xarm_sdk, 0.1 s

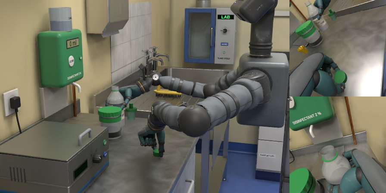R 645 -161 92, 21 79 -58, 97 -26 0, 59, tips 15 12 124, 21 84 126, 4 86 125, -13 86 121, -28 84 110. L 381 102 20, -12 -13 -98, -71 70 0, 16, tips 15 -25 124, 17 -69 125, 6 -44 69, -10 -41 61, -21 -40 56. Camera 36 1366 568, 29 -92 -26, -96 -29 -1
right.set_servo_cartesian([645.0, -161.1, 91.7, -179.9, -54.6, 74.9])
right.set_gripper_position(519)
right.move_thumb(15.5, 11.6, 124.3)
right.move_index(21.0, 84.2, 125.6)
right.move_middle(3.9, 86.3, 125.0)
right.move_ring(-12.9, 85.9, 121.5)
right.move_little(-27.6, 84.3, 109.5)
left.set_servo_cartesian([381.3, 101.6, 19.5, -179.9, -10.2, -134.8])
left.set_gripper_position(143)
left.move_thumb(14.7, -25.4, 124.0)
left.move_index(16.6, -69.2, 125.4)
left.move_middle(6.1, -43.8, 68.7)
left.move_ring(-9.5, -40.6, 61.4)
left.move_little(-20.9, -40.2, 55.7)

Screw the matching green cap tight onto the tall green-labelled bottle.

right.set_servo_cartesian([629.6, -163.8, 114.5, -180.5, -54.5, 77.7])
right.set_gripper_position(380)
right.move_thumb(15.8, 33.1, 121.7)
right.move_index(21.0, 71.3, 124.5)
right.move_middle(4.0, 75.8, 124.0)
right.move_ring(-12.6, 82.1, 121.4)
right.move_little(-27.6, 81.4, 109.5)
left.set_servo_cartesian([381.9, 99.5, 55.0, -180.1, -10.1, -133.5])
left.set_gripper_position(12)
left.move_thumb(17.1, -46.6, 118.0)
left.move_index(18.5, -48.3, 119.1)
left.move_middle(6.1, -43.8, 65.7)
left.move_ring(-9.5, -40.6, 58.7)
left.move_little(-20.9, -40.0, 53.6)
